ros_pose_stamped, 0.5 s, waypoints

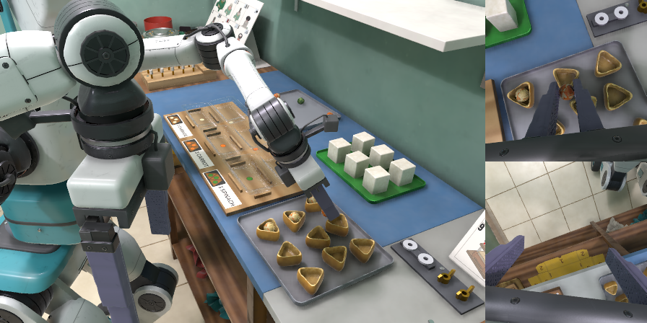R 342 -376 262, 0 0 -100, 0 100 0, 128. L 602 -29 75, 47 17 -87, 33 -94 0, 23. Base. Camera 485 -688 616, -8 83 -55, 100 8 -1
right_pose: {position: {x: 0.3422, y: -0.3758, z: 0.2616}, orientation: {x: 0.001, y: 1.000, z: 0.000, w: 0.000}}
right_gripper: {position: 0.1280}
left_pose: {position: {x: 0.6021, y: -0.0293, z: 0.0748}, orientation: {x: -0.952, y: -0.163, z: -0.255, w: 0.045}}
left_gripper: {position: 0.0228}
base: {forward: 0.0000, left: 0.0000, turn_left: 0.000}

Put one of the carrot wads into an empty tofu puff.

right_pose: {position: {x: 0.3422, y: -0.3757, z: 0.2616}, orientation: {x: 0.001, y: 1.000, z: 0.000, w: 0.000}}
left_pose: {position: {x: 0.6173, y: -0.0229, z: 0.0683}, orientation: {x: -0.952, y: -0.162, z: -0.256, w: 0.044}}
left_gripper: {position: 0.0225}
